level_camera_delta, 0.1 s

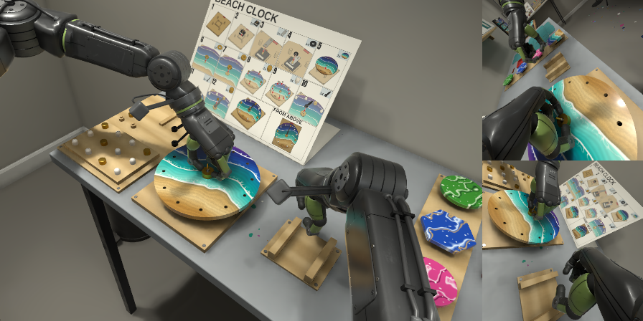R 139 492 390, 0 100 0, -13 0 99, 10, tips 17 29 106, 17 65 107, 6 43 74, -10 40 66, -22 39 60. L -37 531 528, -1 100 1, -83 -1 56, 11, tips 19 -28 107, 18 -64 108, 7 -44 64, -10 -41 57, -22 -41 52. Base. Camera 571, 4 68 73, 100 -6 0

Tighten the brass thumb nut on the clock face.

R500501500500500500500t500499500i500500500m500499500r500500499l500500500 L502502501499545500489t498493497i501509496m500499499r500499499l500499499 B500500500
